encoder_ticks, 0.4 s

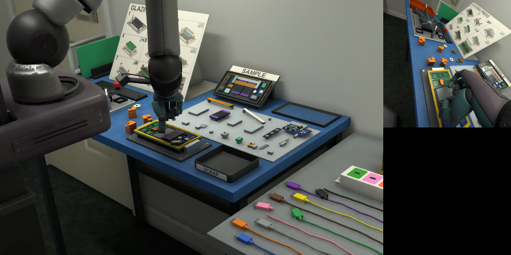R joints 12 50 10 129 -61 -30 3, 378 95 41, -7 3 -100, 60 80 -1, 18, tips 17 24 106, 17 70 108, 6 44 74, -10 40 66, -22 39 60. Torso joints 761. Base. Camera -308 -952 617, 54 73 -42, 78 -63 -8
2184,2620,2156,3516,1354,1712,2080,18,17,24,106,17,70,108,6,44,74,-10,40,66,-22,39,60,761,0,0,2048

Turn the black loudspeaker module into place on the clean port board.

2228,2628,2150,3436,886,1694,2303,18,17,24,106,17,70,108,6,44,74,-10,40,66,-21,39,60,761,0,0,2048
